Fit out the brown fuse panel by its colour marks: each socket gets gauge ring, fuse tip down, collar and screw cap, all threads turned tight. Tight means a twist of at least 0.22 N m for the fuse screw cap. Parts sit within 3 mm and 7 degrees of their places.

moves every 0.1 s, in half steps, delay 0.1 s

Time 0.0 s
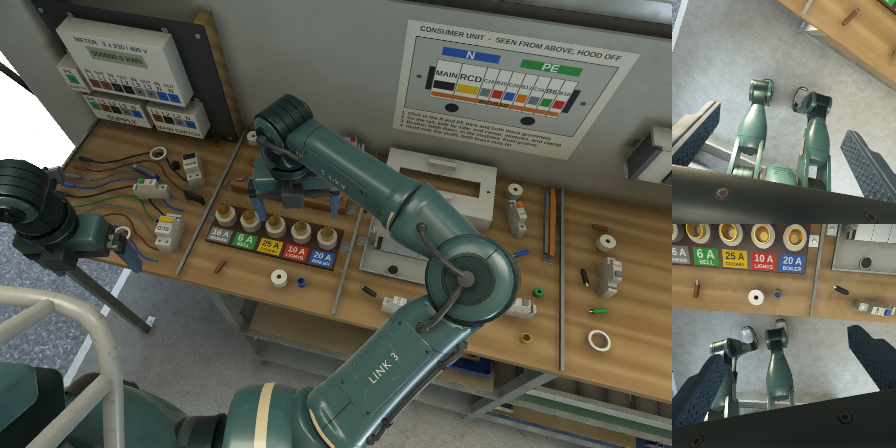C559 R483663349500600499600500504110e534605294 L404664324500600500600500505110e331619310

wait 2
R506498501500502500500
R514496502501504502500
R524496504503506500500
R531494503504510502500e514498479
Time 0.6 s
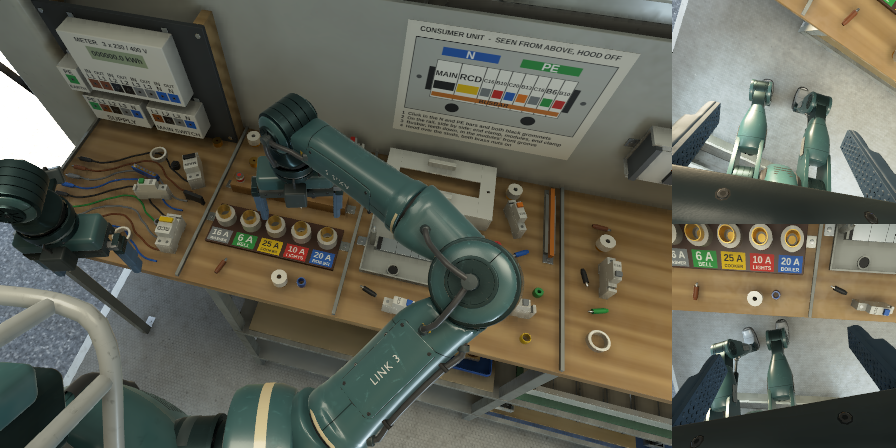C559 R485663349499600500600501502110e536606293 L404664324500600500600500505110e331619310

R541492503505512503500e516494469
R548490502505514503500e522498464
R557490500507516505500e525504461
R562492501507520505500e529508456
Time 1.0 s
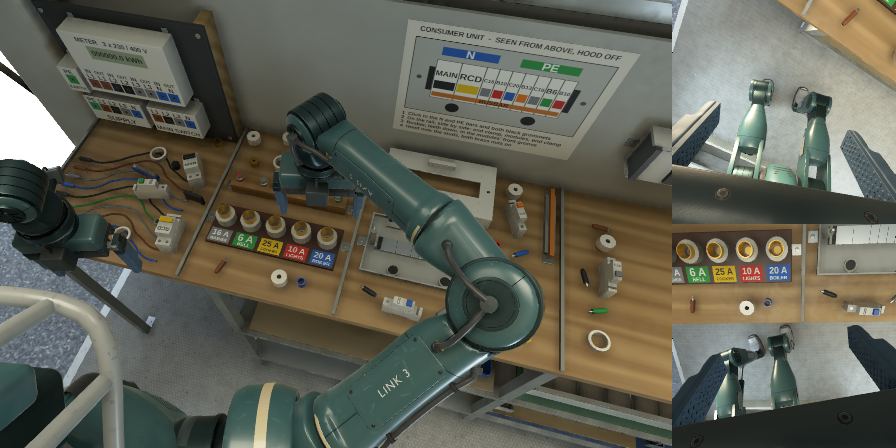C559 R493661350497600504600503493110e539605288 L404664324500600500600500505110e331619310

R567494497508520507500e531512452
R570496495508522509500e534518450
R572500491507522512500e535524448
R571508489506522513500e535532448
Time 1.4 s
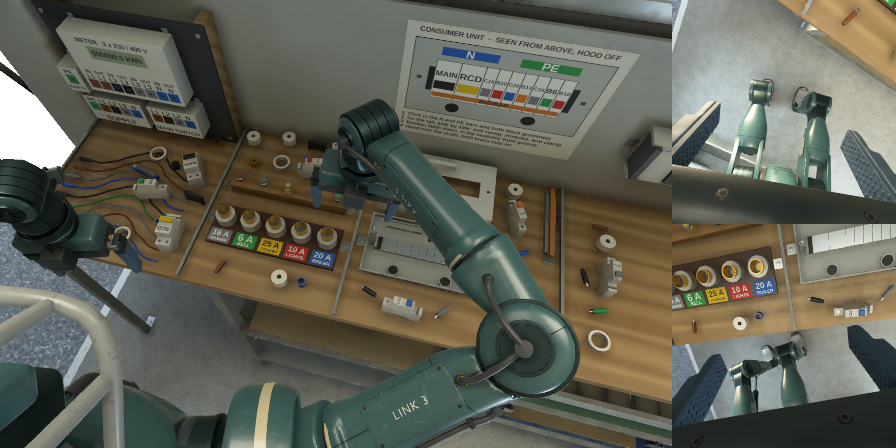C559 R510660349491599511597511477110e548609275 L404664324500600500600500505110e331619310

R568514489507520515500e534538450
R562520488507520518500e534546450
R554528487506518521500e532554454
R544538488505516522500e530562461
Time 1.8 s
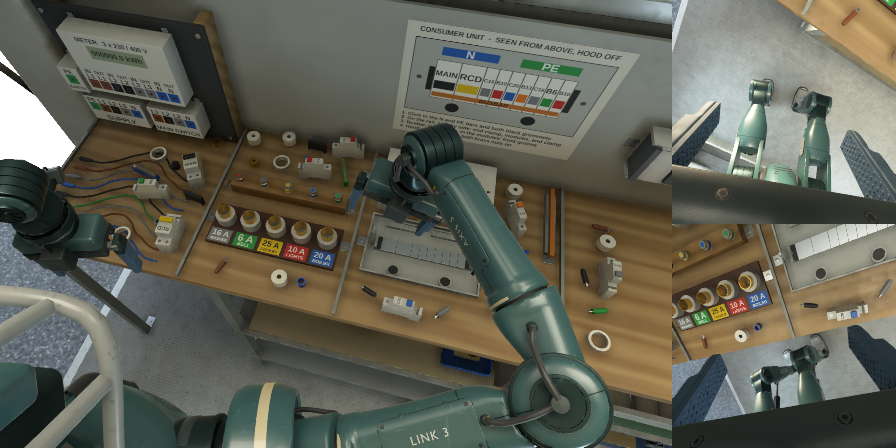C559 R521663347482597516591523465110e553616267 L404664324500600500600500505110e331619310

R532544492505514522500e526566469
R519550495502510522500e522570477
R506556498502504522500e518576488
R493558503501500520500e513574500
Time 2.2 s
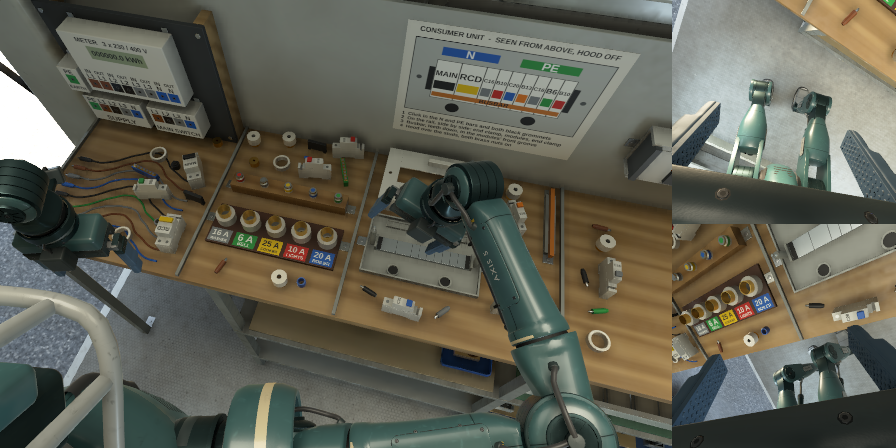C559 R527673345468592521582538458110e559630261 L404664324500600500600500505110e331619310

R479560509501496517500e509572511
R467560514498492514500
R454556516499486511500e501570533
R444552520500482510500e494558541
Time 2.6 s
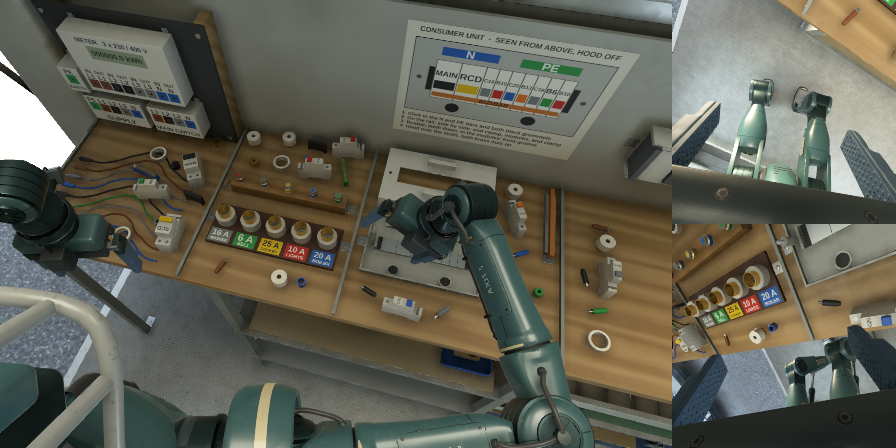C559 R521687348455587519579549463110e560650264 L404664324500600500600500505110e331619310

R432542524502478506500e489546550
R425538525501476502500e484546559
R422530524502476499500e480530565
R424524523499476496500e477520567
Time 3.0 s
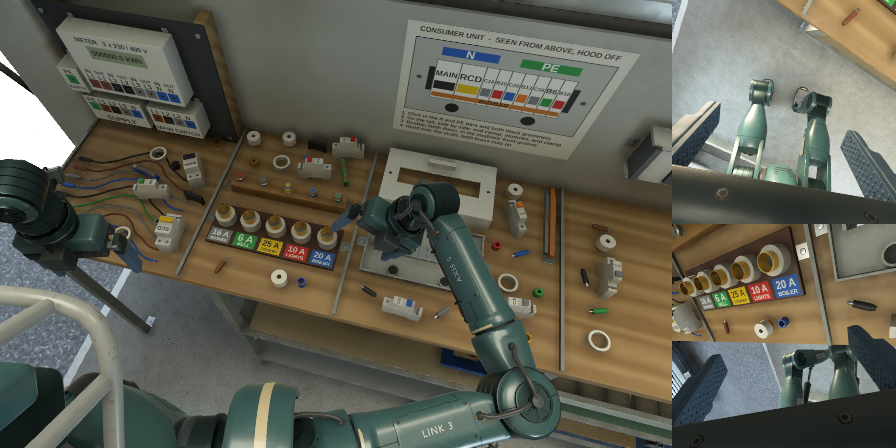C559 R508694352450586513582552475110e558657273 L404664324500600500600500505110e331619310

R429516524499476493500e476508566
R438512522498478488500e473500565
R447506520499480486500e470494565
R457502520496484483500e471486559
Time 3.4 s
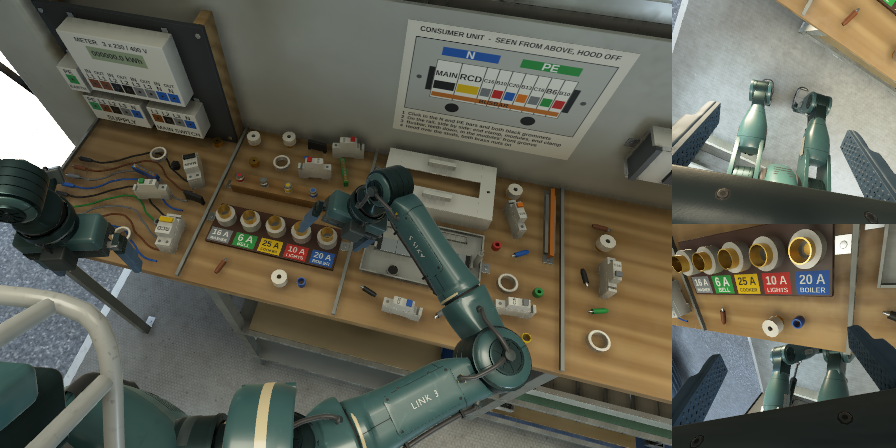C559 R493697356454589504588546489110e553660287 L404664324500600500600500505110e331619310

R464498519496486480500e470476558
R472494520498488478500e470470552
R481492518500490477500e471468547
R487490518501492476500e473464540
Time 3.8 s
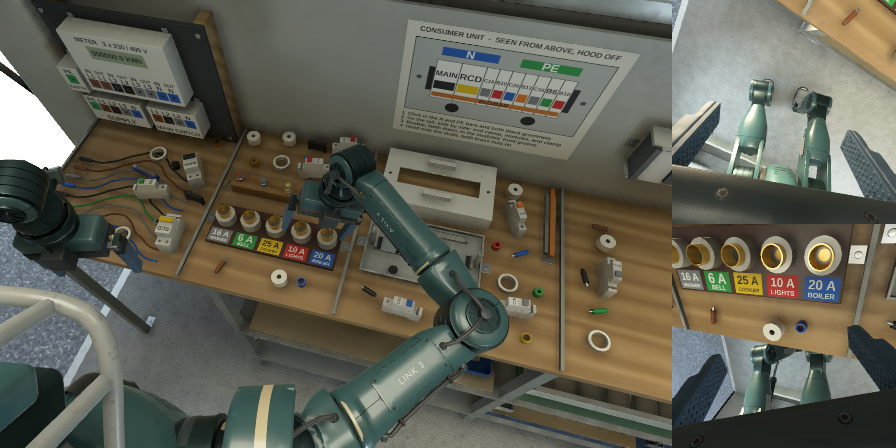C559 R486697361468595498595532498110e547655299 L404664324500600500600500505110e331619310

R491486518501492476500e473464537
R495484517502494478500e474466531
R498484514502496478500e478466523
R503484513502498480500e481464518
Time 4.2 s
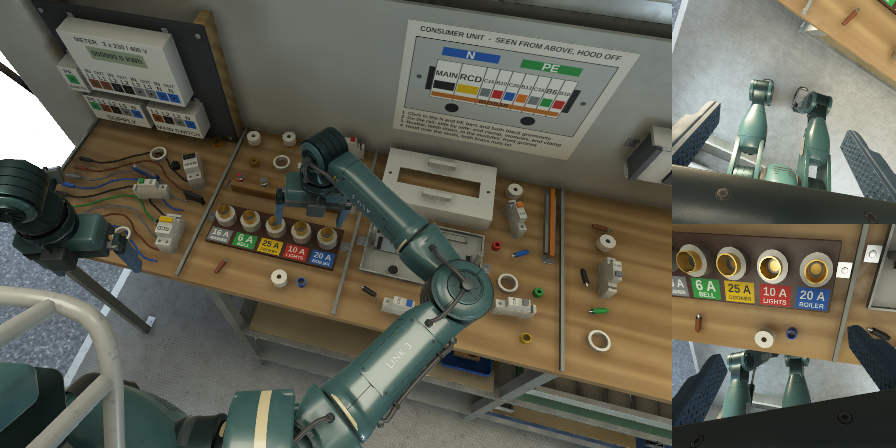C559 R485694364486599498599514503110e540646308 L404664324500600500600500505110e331619311

R504486512502498483500e481474518
R504484512503498485500e486474511
R502488509503498487500e488480510
R502492506502500490500e491486508
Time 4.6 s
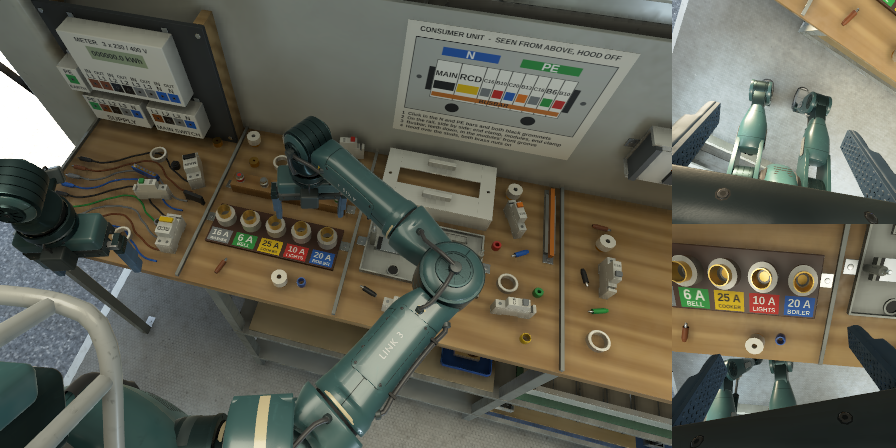C559 R486691367497600499600504505110e537642310 L404664324500600500600500505110e331619310

R503494503e494490505
R503496503
hold
hold
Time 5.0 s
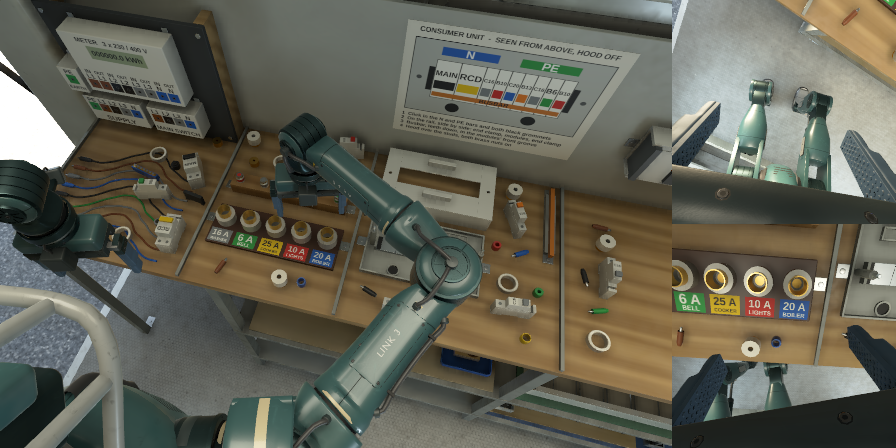C559 R486690367500600500600501504110e536639311 L404664324500600500600500505110e331619310

hold
B502499496
B507496484
B515491467
B523486450
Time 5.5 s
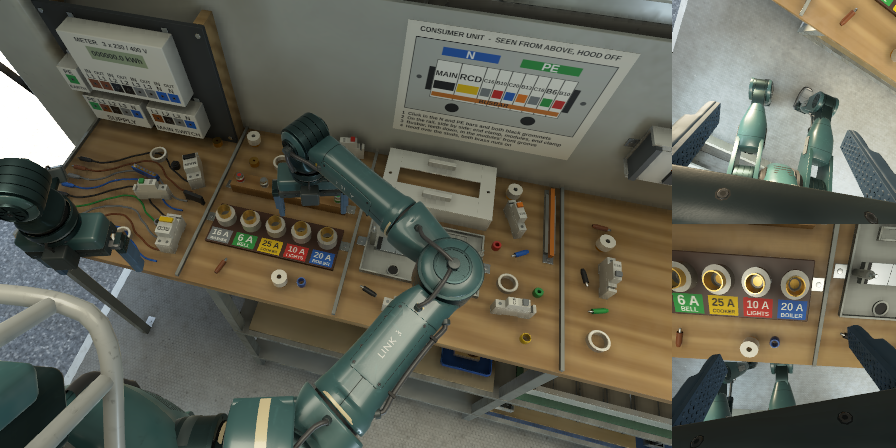C559 R488690367500600500600500503110e538640310 L405664325500600500600500503110e333619313

R504502502500500500500 B529483439
B530482434
B529483437
B525485445
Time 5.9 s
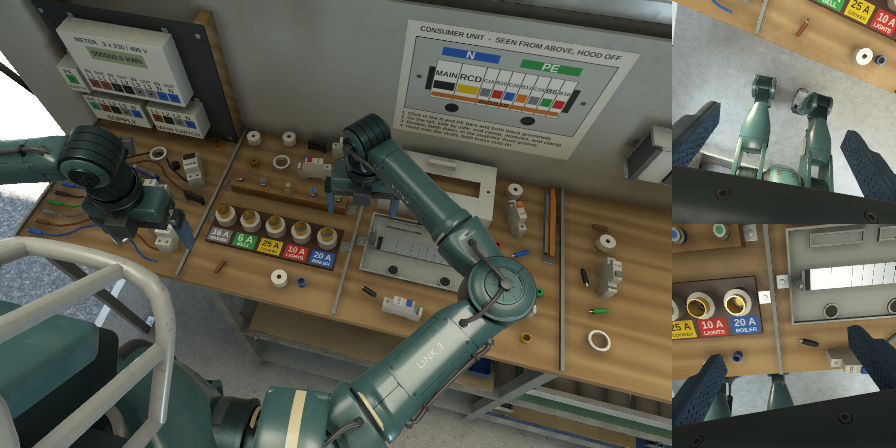C559 R519690366500600500599500484110e558639299 L430664341500600500599500484110e358619345

B518489460
B509494478
R496498498
hold
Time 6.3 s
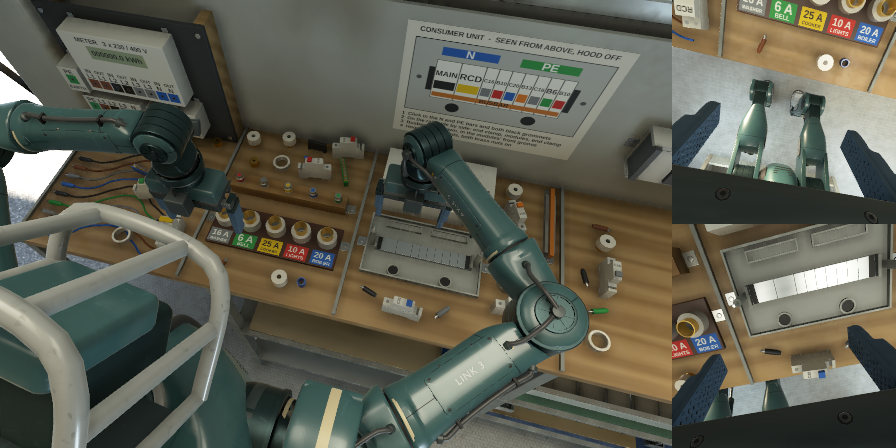C559 R535690363499600500597501474110e566639294 L444664347499600500597501474110e370619355

hold
hold
hold
hold
